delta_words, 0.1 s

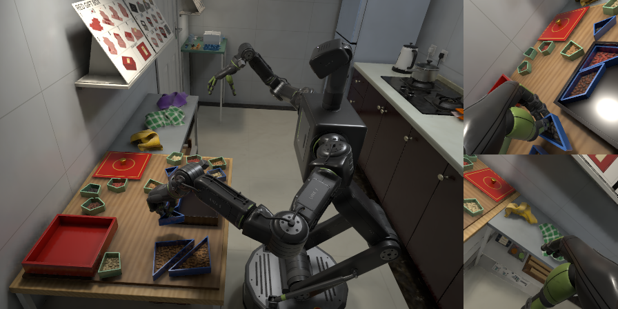R -21 556 1425, 0 100 0, -100 0 4, 96, tips 15 -12 123, 21 106 124, 4 106 125, -13 107 122, -28 104 102. L -180 697 738, -2 100 1, 88 2 -47, 0, tips 15 -40 124, 23 -53 125, 5 -53 125, -10 -40 61, -21 -39 55. Base. Camera 798, 2 54 84, 100 -4 0

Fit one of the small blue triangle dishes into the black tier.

R right 0 tipaway 0 L right 9 up 15 away 20 cw 16t502487495i498507497m500507497r500500498l500500499 B500500500
